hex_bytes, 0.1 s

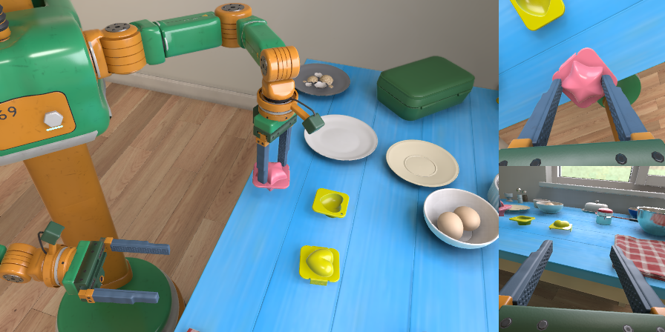R -149 593 380, 100 2 -6, -6 1 -100, 78. L 47 565 598, -1 100 -1, -63 -1 -78, 54. Camera 656, 0 68 73, 100 0 0

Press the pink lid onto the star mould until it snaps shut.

7FE8077FB8008008000517FF7F28AF800800800739
